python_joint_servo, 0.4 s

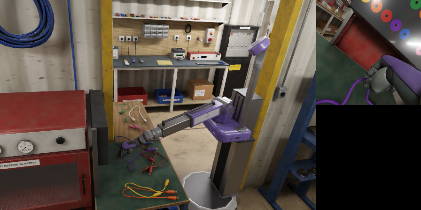R joints -16 82 223 -33 -26 38, 902 205 85, 40 0 -92, 92 -1 40, 0, tips 14 41 122, 22 51 120, 7 51 124, -8 29 64, -17 31 56. Torso joints 703. Base. Camera 1097 1495 1157, -28 -85 -45, -96 27 8
arm.servo_j([-0.276, 1.433, 0.223, -0.573, -0.461, 0.668])
arm.gripper.move(0.000)
arm.move_thumb(0.014, 0.041, 0.122)
arm.move_index(0.022, 0.051, 0.120)
arm.move_middle(0.007, 0.051, 0.124)
arm.move_ring(-0.008, 0.029, 0.064)
arm.move_little(-0.017, 0.031, 0.056)
torso.move(0.703)
base.move(0.000, 0.000, 0.000)

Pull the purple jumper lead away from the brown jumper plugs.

arm.servo_j([-0.291, 1.385, 0.239, -0.563, -0.474, 0.678])
arm.move_thumb(0.019, 0.071, 0.106)
arm.move_index(0.020, 0.038, 0.114)
arm.move_middle(0.005, 0.034, 0.114)
arm.move_ring(-0.008, 0.028, 0.063)
arm.move_little(-0.017, 0.030, 0.057)
